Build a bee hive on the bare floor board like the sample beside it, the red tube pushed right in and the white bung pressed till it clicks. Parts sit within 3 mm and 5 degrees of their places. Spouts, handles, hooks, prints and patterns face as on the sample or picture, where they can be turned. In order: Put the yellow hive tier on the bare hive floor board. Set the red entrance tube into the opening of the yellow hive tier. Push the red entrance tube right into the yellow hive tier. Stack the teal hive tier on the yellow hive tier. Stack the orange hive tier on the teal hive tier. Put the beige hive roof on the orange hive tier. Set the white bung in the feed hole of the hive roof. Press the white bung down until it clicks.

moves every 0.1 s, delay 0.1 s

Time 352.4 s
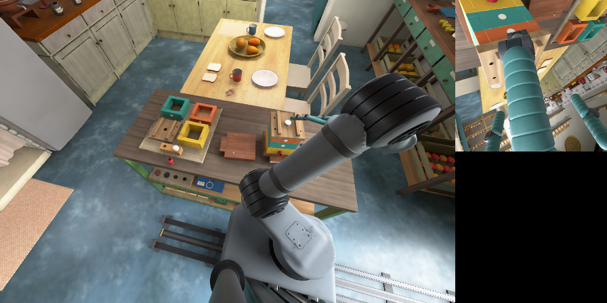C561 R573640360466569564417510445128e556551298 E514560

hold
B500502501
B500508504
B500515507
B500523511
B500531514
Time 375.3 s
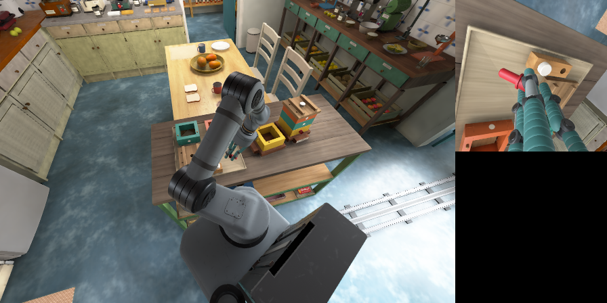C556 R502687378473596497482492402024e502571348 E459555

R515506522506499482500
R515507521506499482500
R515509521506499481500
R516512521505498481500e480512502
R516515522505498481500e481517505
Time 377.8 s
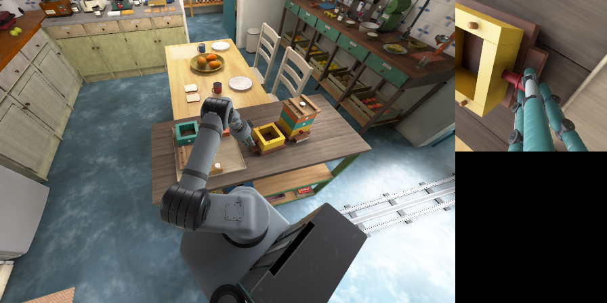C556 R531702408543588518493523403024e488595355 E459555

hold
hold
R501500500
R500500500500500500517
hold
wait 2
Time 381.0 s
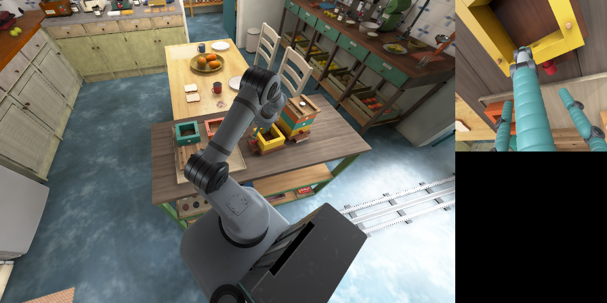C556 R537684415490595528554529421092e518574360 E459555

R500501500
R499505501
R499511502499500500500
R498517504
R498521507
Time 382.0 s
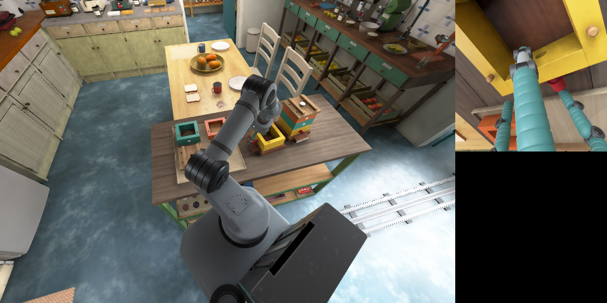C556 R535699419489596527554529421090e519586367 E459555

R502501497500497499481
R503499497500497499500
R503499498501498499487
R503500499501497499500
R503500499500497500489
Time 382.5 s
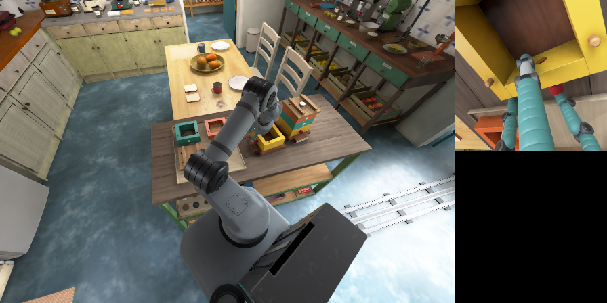C556 R537699418490595528558529424065e520586366 E459555

R503500499500497500500
R504501499500497499482
R503501499500496499500
R503501499500496499500
hold
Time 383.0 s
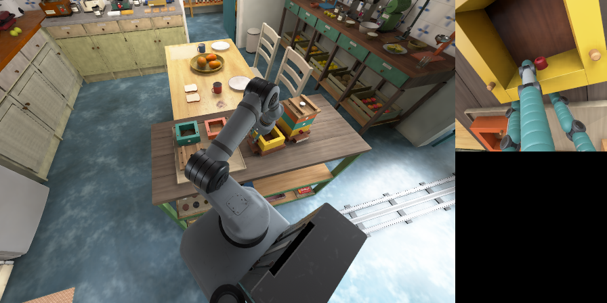C556 R539700418489595528563528428049e521586366 E459555

hold
R501501500500499500514
hold
hold
R500499500
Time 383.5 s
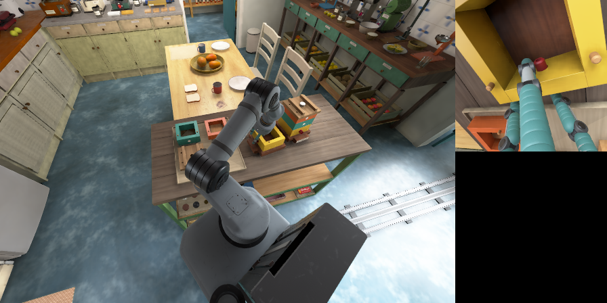C556 R539700418489596528564528428063e522587366 E459555

hold
R500494498
R502486496
R503472493
R502462489
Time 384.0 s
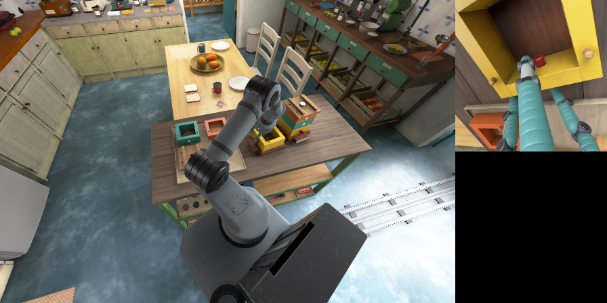C556 R540693416489595528564528428063e521581363 E459555

R496459489500499500500
R485462491500497499500
R470472497500493498500
R458484501501489497485
R449493505502487496500e465493494
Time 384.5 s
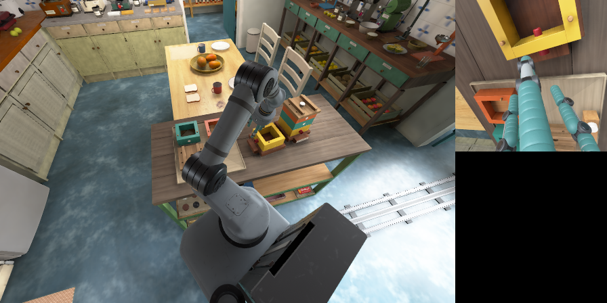C556 R528676413490595528572527436063e510567356 E459555

R447498506502486496500e465498495
R445500506502486496500
R446501506502486495500
R446501507502486495500
R446501507502486496500
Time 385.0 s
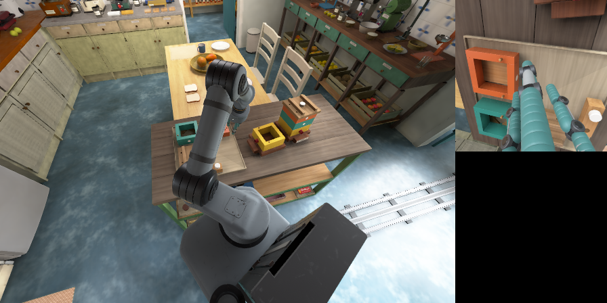C556 R495676417491595530589521460048e490566354 E459555

R445502507503486496500
R446503506503486495500
R447504506502486495500
R446505507502486495500
R447507507503486496500
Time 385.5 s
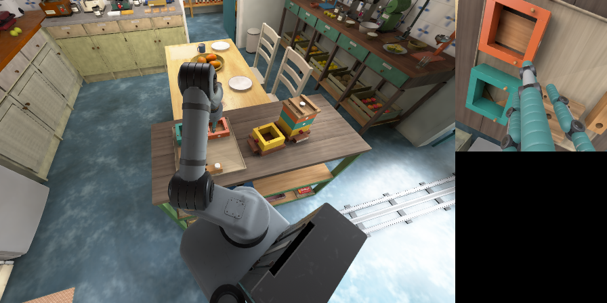C556 R465678421492595531598513487048e473568354 E459555

R446507507503486496500
R446508506503486495500
R447509507503486495500
R447510507502486495500
R448510507502487495500
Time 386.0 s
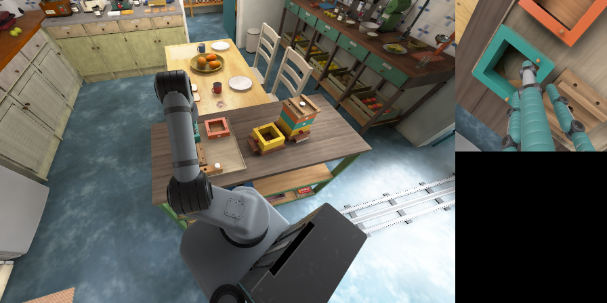C556 R436683425493594533599503514048e455575356 E459555

R453512507502489497500
R461514507502493498500
R475514507
R488512505501499501500
R497507503501499501500
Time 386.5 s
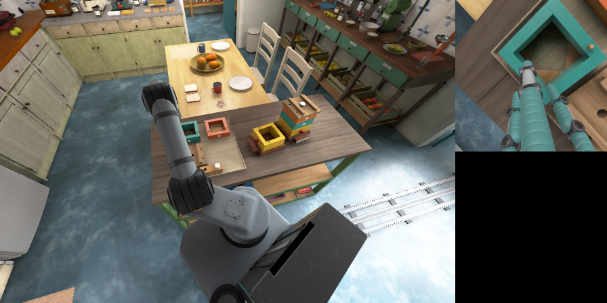C556 R421690428492594534597500523048e444586359 E459555

hold
hold
R500504502
R499509504
R498515506500500501500
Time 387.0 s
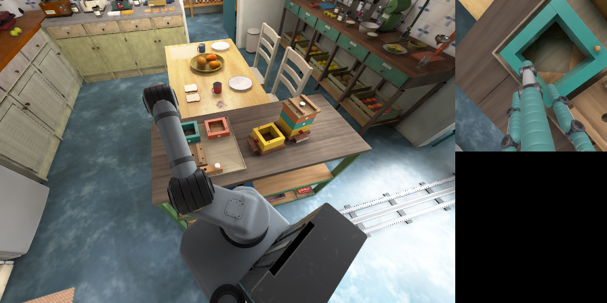C556 R420693430492594534597500523048e444588360 E459555

R497518508
R498519507
R499518506
R499514505
R499510504
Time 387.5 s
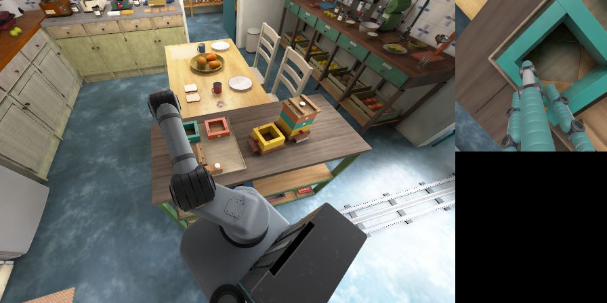C556 R419701433492594534597500523048e444597364 E459555

R499505502
hold
hold
R500500500500500500460
R500500500500500500460
R500500500500500500460
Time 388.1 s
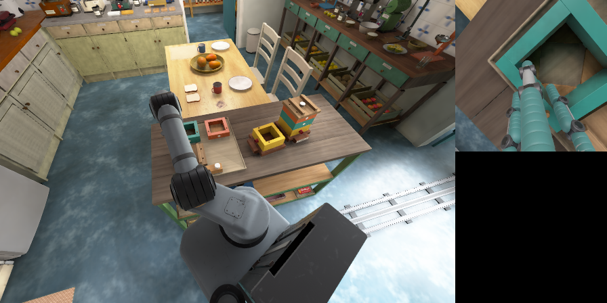C556 R419703434491594534597501523047e443598365 E459555

R500500500500500500460
R500500500500500500463
hold
hold
hold
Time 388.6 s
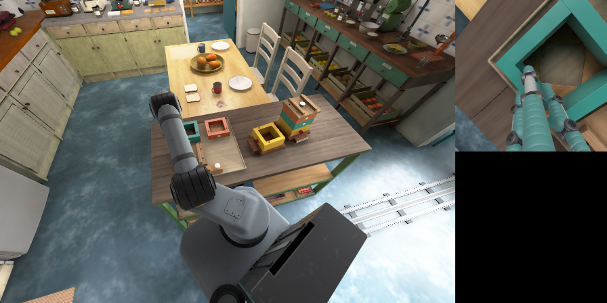C556 R419703434491594534597501523032e444598365 E459555

hold
hold
R500494500
R501486500
R502472500
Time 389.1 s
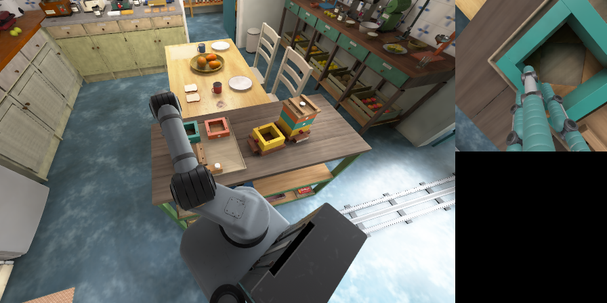C556 R419701433491594534597501523032e444596364 E459555

R505461499
R514461499500503499500
R526468500500507499500e511479490
R539477502500512500500
R547483503500516500500
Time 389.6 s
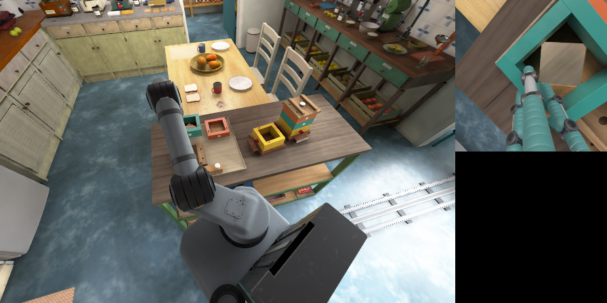C556 R430683434494593535599501513032e450583360 E459555

R552487503499518499500
R553489503499518499500
R554490502500518499500
R553489502500518499500
R553489501500518499500
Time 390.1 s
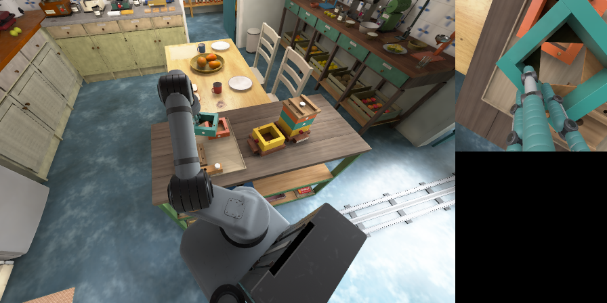C556 R459677435506594534598502478032e462577360 E459555

R553490502500517499500
R553492501500517499500
R553492501500517499500
R553492501499517499500
R553492501499516499500
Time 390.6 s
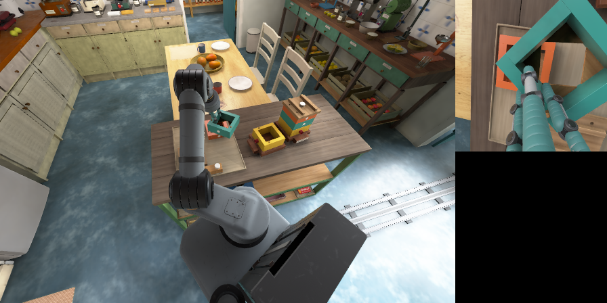C556 R489673435517594530585502448032e474575362 E459555

R553494501500516499500
R553495500500516499500
R553496499500516499500
R553496499500516499500
R553497498499516499500
